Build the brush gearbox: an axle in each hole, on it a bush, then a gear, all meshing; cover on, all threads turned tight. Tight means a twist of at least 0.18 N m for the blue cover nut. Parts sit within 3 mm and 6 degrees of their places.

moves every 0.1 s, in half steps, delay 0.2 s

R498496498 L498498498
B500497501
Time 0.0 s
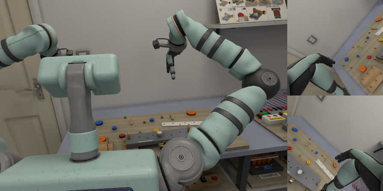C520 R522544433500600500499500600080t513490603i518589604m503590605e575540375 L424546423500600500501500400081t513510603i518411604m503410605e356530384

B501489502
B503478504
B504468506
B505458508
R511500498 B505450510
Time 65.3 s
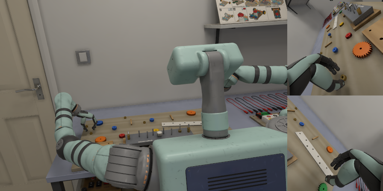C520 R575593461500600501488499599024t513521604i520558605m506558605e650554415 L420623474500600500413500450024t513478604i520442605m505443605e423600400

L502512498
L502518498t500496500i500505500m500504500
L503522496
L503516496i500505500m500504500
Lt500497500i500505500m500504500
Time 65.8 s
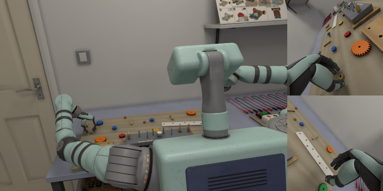C520 R575593461500600501488499599024t513521604i520558605m506558605e650554415 L420626474500600500413500450022t513478604i520443605m505443605e423601400

L501498496t500497500i500505500m500504500
Li500506500m500504500
Lt500497500i500506499m500505500
Lt500497500i500507499m500505500
Lt500501500i499507499m500499500
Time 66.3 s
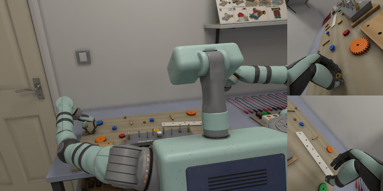C520 R575593461500600501488499599024t513521604i520558605m506558605e650554415 L420628474500600500413500450011t513473604i520450606m505450605e423603399

Lt500498499i499502499m500501499
L501490496t500493498i499502499m500503498
L506472493500498500500t501488497i498504498m500505498
L528454485502488500500t501492498i499503499m500504499
L559448472502474500500
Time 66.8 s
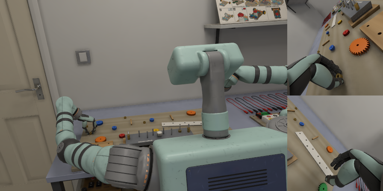C520 R575593461500600500488500599024t513521604i520558605m506558605e650554415 L420628474500600500413500450009t513473604i520453606m505452605e423603399

L580452460500466500500t501492498i499504498m499504498
L590460453500464498500t501491497i499505498m499505498
L593468454500464498500t501490497e482510461
L593470454498464498500i499505498m500505498e485500472
L593470456498464498500e487486483
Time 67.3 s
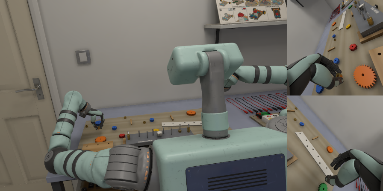C520 R575593461500600501488499599024t513521604i520558605m506558605e650554415 L436617466499600501427499431007t513472604i520453605m505452605e416605387

L593468456500464498500e489476494
L593468454501462496500e495466505
L593468454501462496500e500456518
L593470454500464498500e508450532
L595476455498464498500e518448549
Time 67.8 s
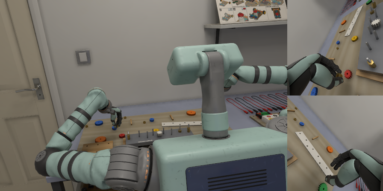C520 R575593461500600500488500599024t513521604i520558605m506558605e650554415 L461609455499600500455500411007t513472604i520453605m505452605e412599382

L579488464500470498500
L548510475500484498500
L523516487
L508508493
hold
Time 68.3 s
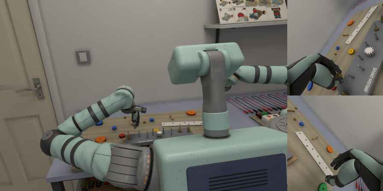C520 R575593461500600500488500599024t513521604i520558605m506558605e650553415 L483606445499600500482500402007t513472604i520453605m505452605e415588392

hold
hold
hold
hold
L498498500
hold
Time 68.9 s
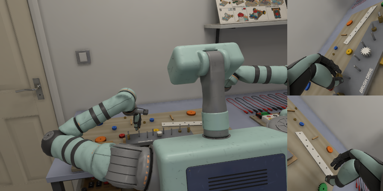C520 R575593461500600501488499599024t513521604i520558605m506558605e650553415 L484608445500600500481500402007t513472604i520453605m505452605e416589392

hold
hold
L508500500
L514504501
L510508500
L505510497
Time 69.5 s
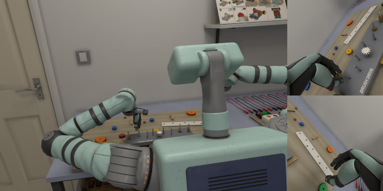C520 R575593461500600501488499599024t513521604i520558605m506558605e650553415 L484608445500600500481500402007t513472604i520453605m505452605e416589392

L501506496
hold
hold
hold
L502504498504498503500
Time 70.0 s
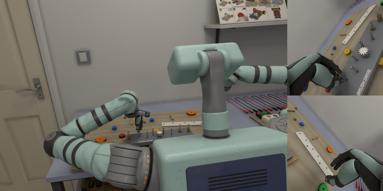C520 R575593461500600501488499599024t513521604i520558605m506558605e650553415 L485611445500600500481500402007t513472604i520453605m505452605e417591393

L502514498505498503500
L501524496505500503500
L501530496t500493498i499503499m500504498
L500526498t500498499i500501499m500501499
L500516498t500501500i500499500m500499500
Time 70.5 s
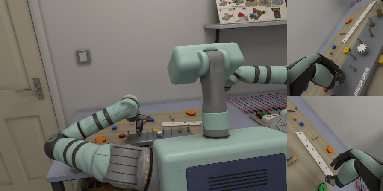C520 R575593461500600501488500599024t513521604i520558605m506558605e650553415 L486615445498600503482503402007t513472604i520453605m505452605e417593393

L500506498t500501500i500499500m500499500
Lt500501500i500498500m500498500
Lt500502500i500497500m500497500
L500496498t500506500i500492500m500492500
L500478498t500509500i500492500e502496509
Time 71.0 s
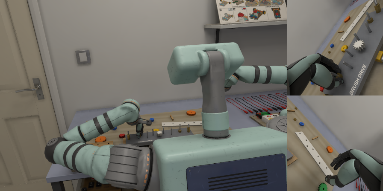C520 R575593461500600501488499599024t513521604i520558605m506558605e650553415 L486619445498600503482503402011t513473604i521451605m505450605e417596392

L500456500500498500500t500506500e505478515
L503430513500494500500t500501500i499497500e513454527
R501496496500500500500 L506416532500488500500e522444539
L510444559498486498500e536472551
L514484587498484498500e547508557
